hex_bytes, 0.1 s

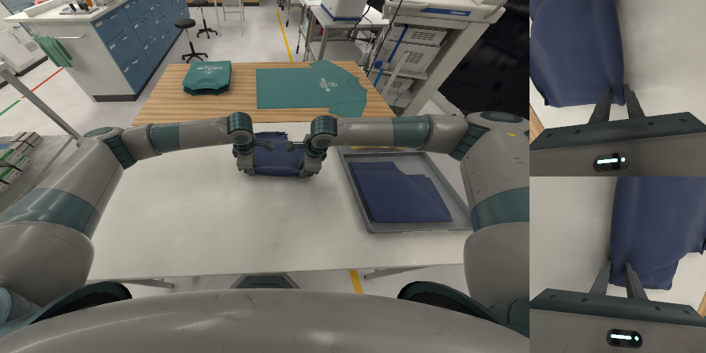R 153 578 434, -4 98 21, 6 -21 98, 31. L -52 576 443, 7 98 20, -6 21 -98, 29. Base. Head 0 54. Camera 1416, 0 82 58, 100 0 0

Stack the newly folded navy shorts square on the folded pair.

7FF80A80A800800800C548007F7808800800800C99800800800800800
